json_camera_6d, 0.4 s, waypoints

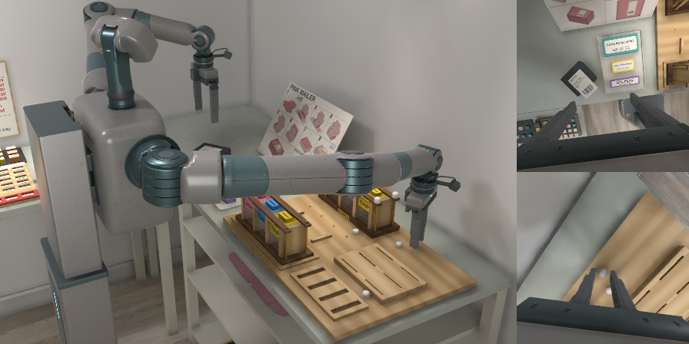R 461 197 1814, 1 90 44, -54 38 -75, 34. L -178 -205 2143, 1 90 44, 46 39 -80, 128. Base. Camera 1040, -1 -89 -45
{"right": {"position": [0.461, 0.197, 1.814], "rotation": [0.844, 0.228, -0.486, -0.536, 0.379, -0.754], "gripper": 0.034}, "left": {"position": [-0.178, -0.205, 2.143], "rotation": [0.887, -0.215, 0.410, 0.462, 0.389, -0.797], "gripper": 0.128}, "base": [0.000, 0.000, 0.000]}

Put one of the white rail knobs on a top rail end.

{"right": {"position": [0.462, 0.210, 1.821], "rotation": [0.844, 0.233, -0.483, -0.536, 0.381, -0.753], "gripper": 0.034}, "left": {"position": [-0.178, -0.205, 2.143], "rotation": [0.887, -0.216, 0.409, 0.462, 0.390, -0.796], "gripper": 0.128}, "base": [0.000, 0.000, 0.000]}
